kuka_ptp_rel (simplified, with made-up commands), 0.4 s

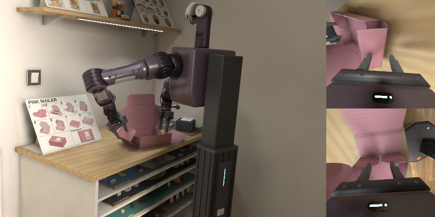R joints 78 35 -100 95 -69 -9 58, 459 -116 80, 1 9 -100, -100 -1 -1, 55. L joints 47 70 -77 109 -34 2 123, 448 186 85, 27 -57 -78, -2 80 -60, 52. Torso joints 769. Base. Camera -1112 1118 569, 78 -60 -18, -60 -79 7

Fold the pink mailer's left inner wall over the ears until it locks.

R: PTP_REL {A1 0.02, A2 -0.05, A3 0.01, A4 0.05, A5 -0.05, A6 -0.03, A7 0.09}
R: GRIP(56.0)
L: PTP_REL {A1 -4.54, A2 -5.09, A3 1.07, A4 -0.78, A5 7.78, A6 1.97, A7 1.40}
L: GRIP(52.3)
